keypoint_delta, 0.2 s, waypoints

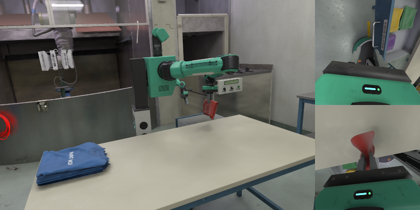R 375 386 1583, -7 99 -14, -92 -12 -36, 12. L 270 531 2153, 15 91 -40, 12 -41 -90, 42. Base. Camera 1383, -2 23 97, 100 7 0

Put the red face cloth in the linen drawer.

R490503525497498498505500501 L500500500 B500500500
